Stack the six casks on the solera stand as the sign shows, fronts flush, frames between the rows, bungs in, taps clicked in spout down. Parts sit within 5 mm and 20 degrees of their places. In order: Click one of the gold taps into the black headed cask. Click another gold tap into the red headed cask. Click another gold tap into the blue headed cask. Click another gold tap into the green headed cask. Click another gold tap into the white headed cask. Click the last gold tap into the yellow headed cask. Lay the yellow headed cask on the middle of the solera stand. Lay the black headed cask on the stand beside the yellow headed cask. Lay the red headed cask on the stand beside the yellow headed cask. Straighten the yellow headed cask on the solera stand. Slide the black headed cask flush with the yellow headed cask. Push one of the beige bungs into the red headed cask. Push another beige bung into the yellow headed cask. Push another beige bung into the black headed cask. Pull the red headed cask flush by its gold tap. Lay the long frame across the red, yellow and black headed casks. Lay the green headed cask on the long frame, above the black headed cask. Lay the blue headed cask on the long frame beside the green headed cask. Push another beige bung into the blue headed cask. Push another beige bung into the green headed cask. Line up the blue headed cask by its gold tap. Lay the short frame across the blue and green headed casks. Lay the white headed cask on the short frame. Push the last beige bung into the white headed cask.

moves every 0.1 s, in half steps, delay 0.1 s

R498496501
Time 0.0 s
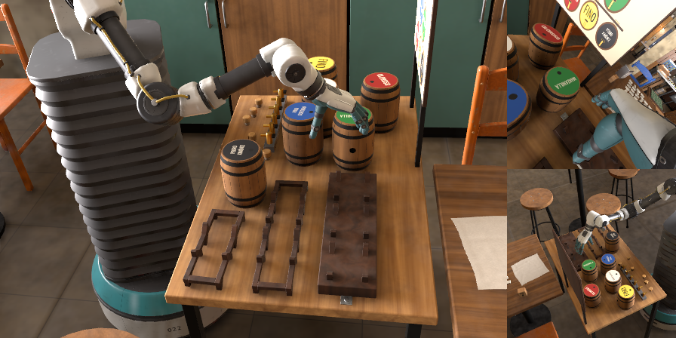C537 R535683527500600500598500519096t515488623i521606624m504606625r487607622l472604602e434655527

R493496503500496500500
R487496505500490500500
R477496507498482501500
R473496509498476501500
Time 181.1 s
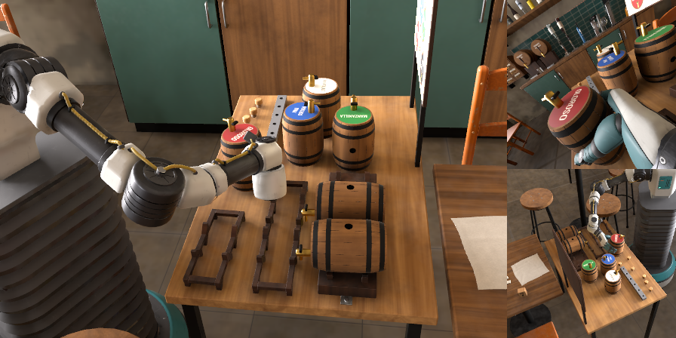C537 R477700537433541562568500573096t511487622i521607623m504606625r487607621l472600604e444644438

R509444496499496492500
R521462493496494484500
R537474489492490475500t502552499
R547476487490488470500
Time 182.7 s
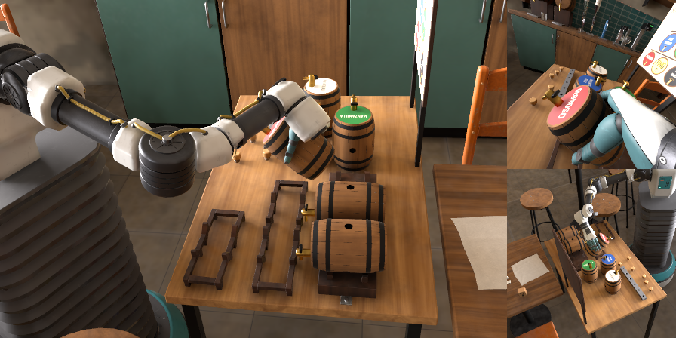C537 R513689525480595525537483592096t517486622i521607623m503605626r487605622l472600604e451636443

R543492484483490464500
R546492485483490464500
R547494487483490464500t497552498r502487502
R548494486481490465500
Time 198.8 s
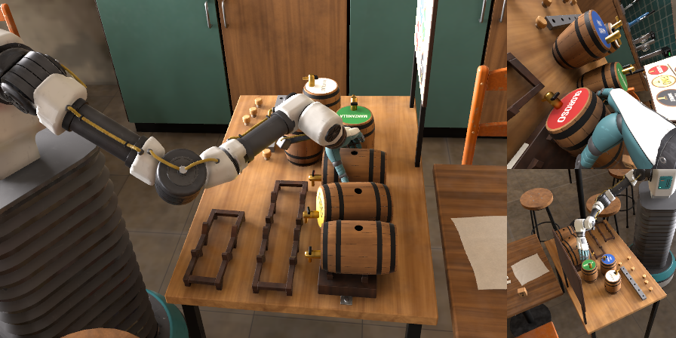C537 R540705518535594493516502599096t512464608i521615619m504616620r488615616l472613596e450662464

R494482507t501493495
R491478504
R487472501t502498499
R487470499t502508506
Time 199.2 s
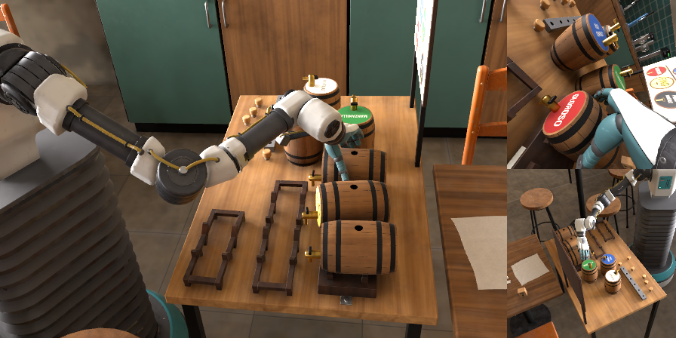C537 R540703520535593493516501599096t513464608i521615619m504616620r488615616l472613596e450661464

R484464498t501510507
R483456496t501511506
R479450496t501507503
R476442495t501505502
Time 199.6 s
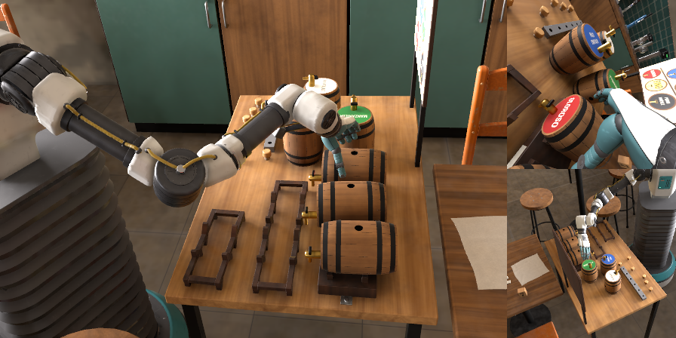C537 R537697519535593493515501599096t515473615i521615619m504616620r488615616l472613596e450658459

R475442497
R477444501t501502501
R482460503
R490476502t499500500
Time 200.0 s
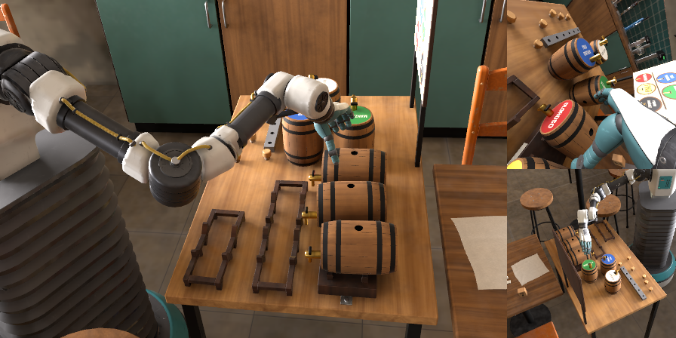C537 R533686519535593493515501599096t516478618i521615619m504616620r488615616l472613596e451647450

Rt499500500
hold
hold
hold
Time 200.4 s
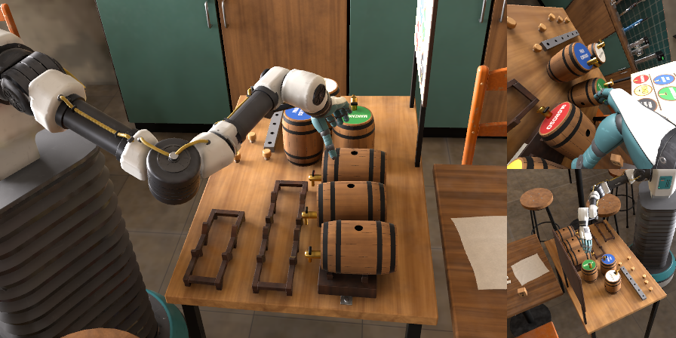C537 R533685519535594493515501599096t515479618i521615619m504616620r488615616l472613596e451647450

R493496505502498499500t500501501i500499501m500499501l500499501
R479494522503494497500t500505502i500498501m500499500r500498502l500498502
R466490542506490493500t500523506i500489504m500494501
R457488553508488492500t500508503i500495502m500497501
R456490551508490492500t500523505i500488504m500493502
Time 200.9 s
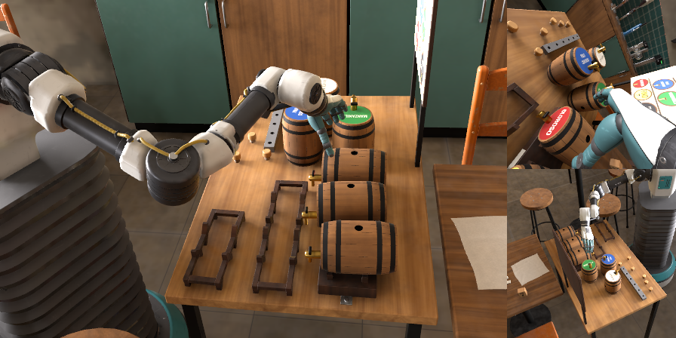C537 R530684523537593496512499599096t515485620i521611620m504614620r488614618l472611598e451647449

R470494532t501536501i499481504m500489502
R486496512t500497499i500501500m500501500
R496496502500498500500t500475494i500513496m500506499
R498496501m500508499
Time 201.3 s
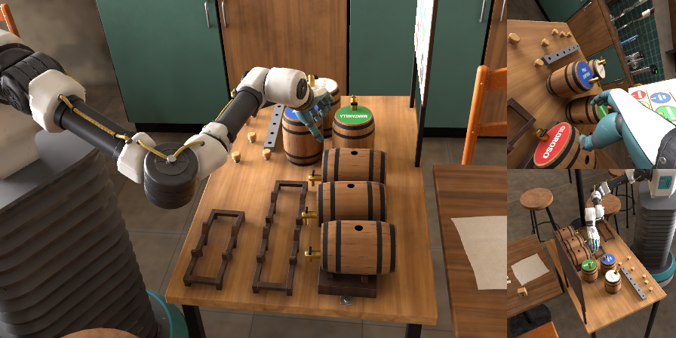C537 R524683529540592501508496600081t515508625i521600624m504607622r488614618l472611598e450648448

hold
hold
B500499497
B502497487
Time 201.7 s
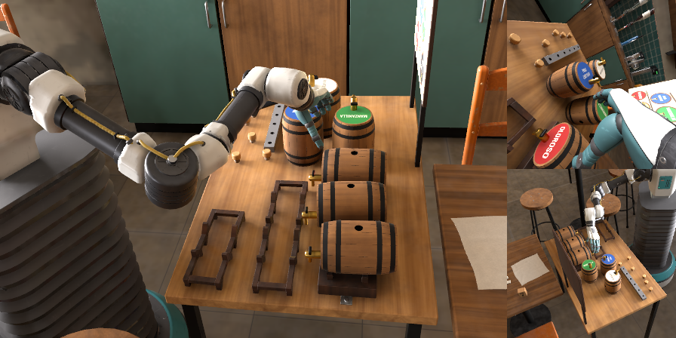C537 R524683530540592501507496600096t515482619i521612620m504612621r488614618l472611598e450648448

B504495472
B507492456
B509489444
B510487435
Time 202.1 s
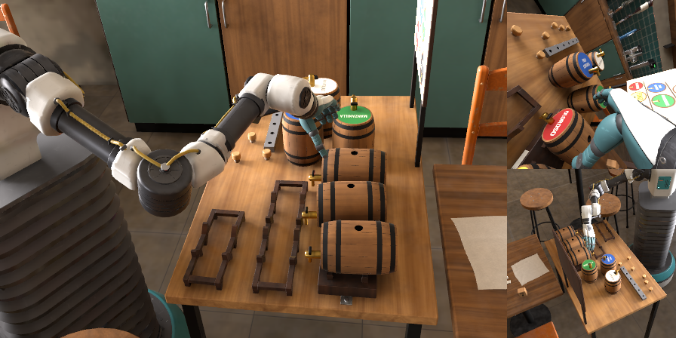C537 R528683513540592498516496599096t515481619i521613620m504612621r488614618l472611598e446648436

B510486429
B511485426
B511484424
B510486428
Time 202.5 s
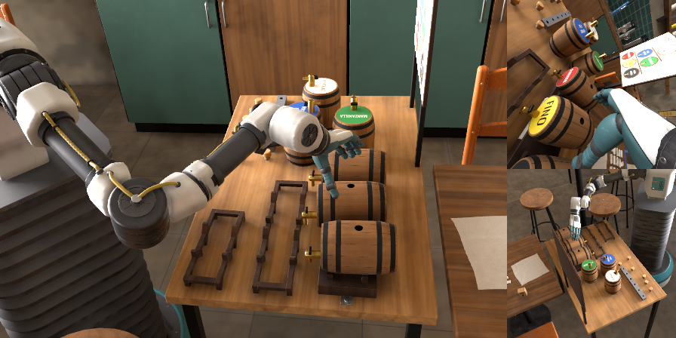C537 R532683479539592490534496594096t515481619i521613620m504612621r488614618l472611598e438648421

B509487434
B509489443
B507491456
B504494470
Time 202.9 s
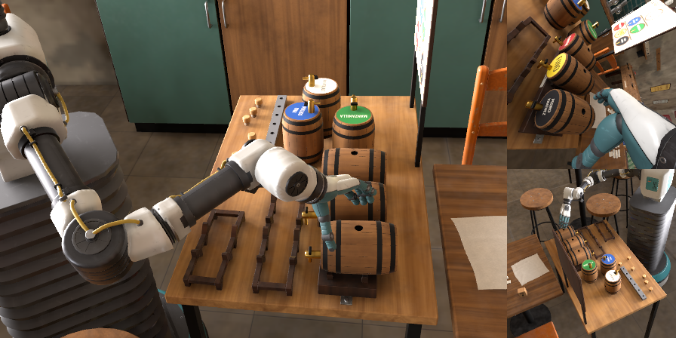C537 R529683443536592483551495586096t515481619i521613620m504612621r488614618l472610598e426648404

B502497484
hold
hold
hold
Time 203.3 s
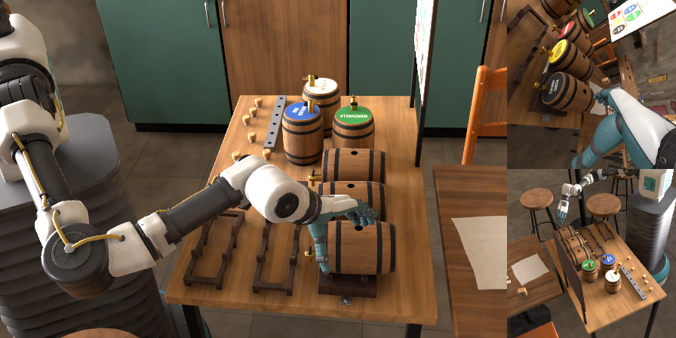C537 R527683432535592481556495583096t515481619i521613620m504612621r488614618l472610598e421648399

hold
hold
hold
hold
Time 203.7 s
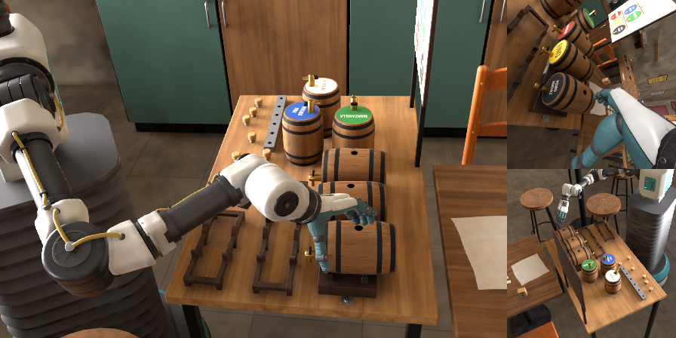C537 R527683432535592481556496583096t515481619i521613620m504612621r488614618l472611598e421648400

R491502530500494496500
R482510560502488488500
R471516590503482481500
R463520604505478476500
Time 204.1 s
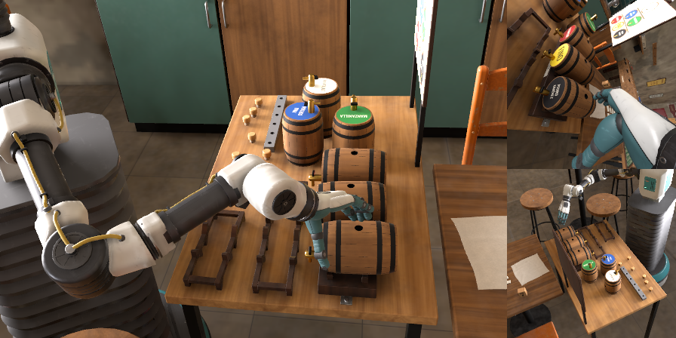C537 R526684437539591483553494585096t515481619i521613620m504612621r488614618l472610598e420649400

R458522613508476473500
R453524611510476472500
R454522602511476469500
R455522590513476469500
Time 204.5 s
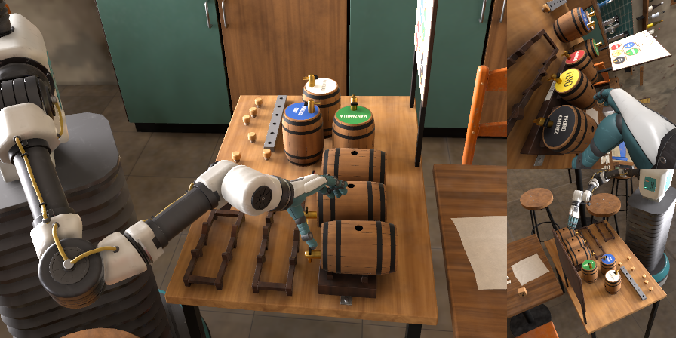C537 R518689460557582496535480591096t515481619i521613620m504612621r488614618l472610598e412663404

R459524582514476466500
R460526575515480468500
R462524566514484470500
R470520554512488476500
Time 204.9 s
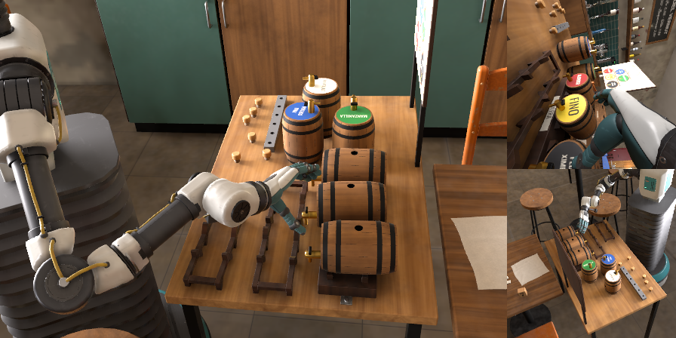C537 R511693475571569510518468593096t515481619i521613620m504612621r488614618l472610598e404673409

R495520535508492484500
R516522522
R519516509
hold
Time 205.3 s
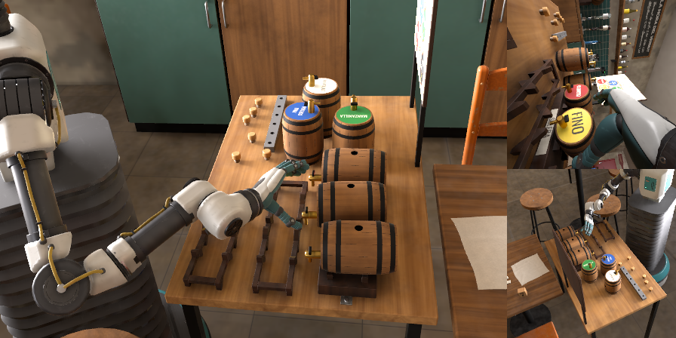C537 R509697482579559518508460591096t515481619i521613620m504612621r488614618l472610598e399681417

R501498502
hold
hold
hold
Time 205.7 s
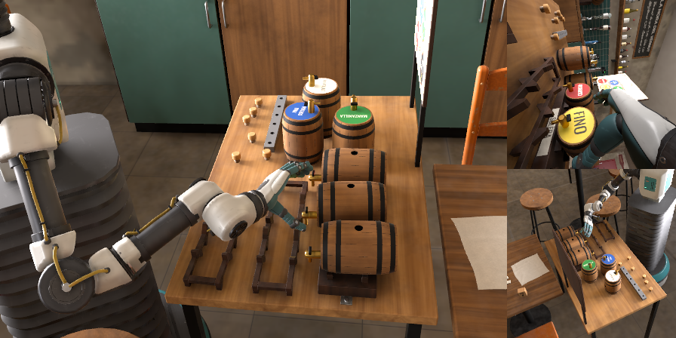C537 R511698483578559519508460591096t515481619i521613620m504612621r488614618l472610598e400682418

hold
R501498502
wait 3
R513506505
R527516508503498501500
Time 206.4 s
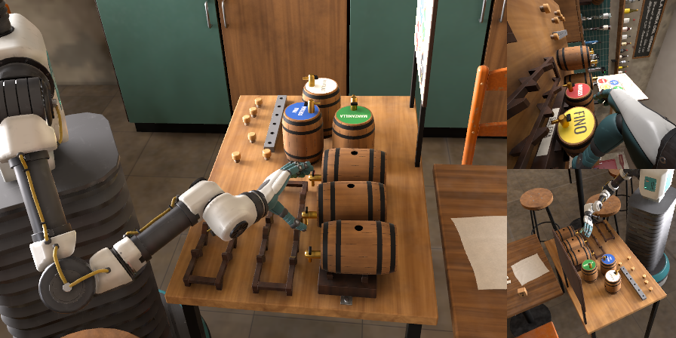C537 R511698483578559519508460591096t515481619i521613620m504612621r488614618l472610598e400682418

R537524511
R537526511
R537524511
R535522511
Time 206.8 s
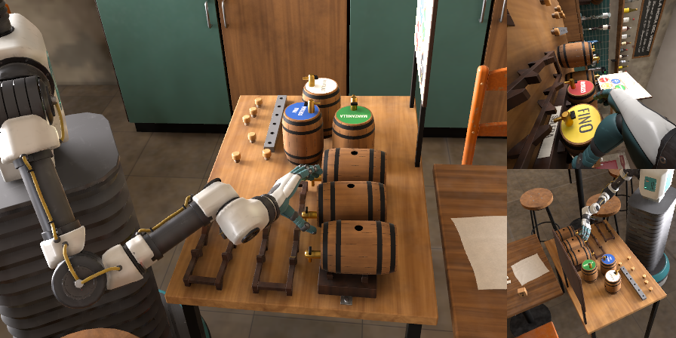C537 R517703484578560520508459591096t515481619i521613620m504612621r488614618l472610598e404685424

R525516509
R516510506
R506504504
hold
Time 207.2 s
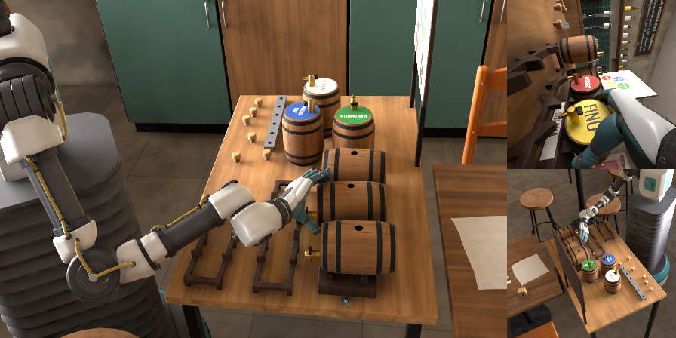C537 R523707486578560520508459591096t515481619i521613620m504612621r488614618l472610598e409687431

hold
Rt500504503i500495503m500496503r500494503l500496503
hold
Rt500505503i500494503m500496503l500492505
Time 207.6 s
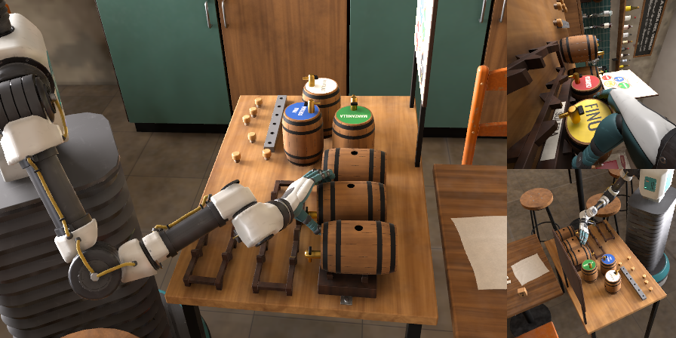C537 R523707486578560520508459591096t515482620i521611622m504611623r488611620l472609599e409687431

Rt500507503i500494503m500495502r500495501
Rt500506502i500499500m500495501r500495501
Rt500502501m500499500
Rt500517504i500491503m500495501r500497501
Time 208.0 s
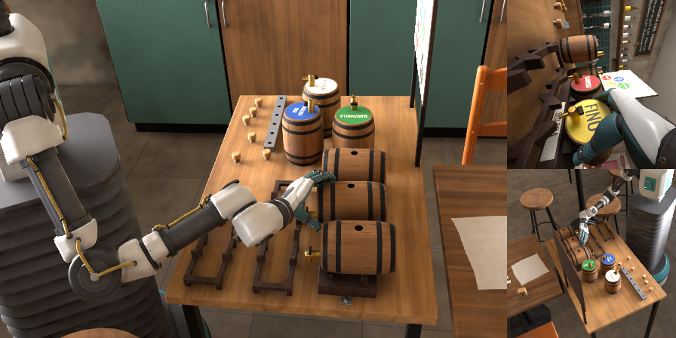C537 R523707486578560520508459591096t515486623i521608623m504608625r488605621l472602603e409687431

Rt501534504i500483504m500490501r500495501
Rt501548503i500476505m500485501r500493502
Rt501545502i500475505
Rm500484501r501491502
